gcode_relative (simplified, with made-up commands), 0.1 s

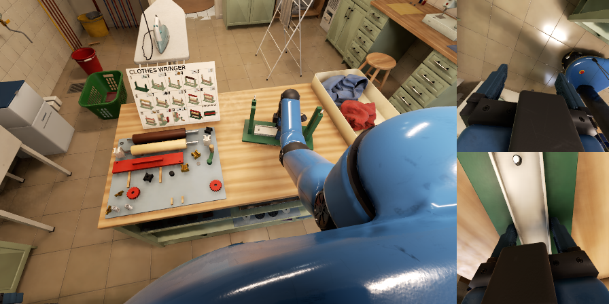R 558 -527 849, 0 1 -100, 83 -56 0, 68. L 322 669 842, 0 0 -100, 0 -100 0, 94. Base. Head -25 57. Camera 95 -30 1619, 50 -23 -84, -42 -91 0

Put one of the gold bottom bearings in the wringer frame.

G4 P0
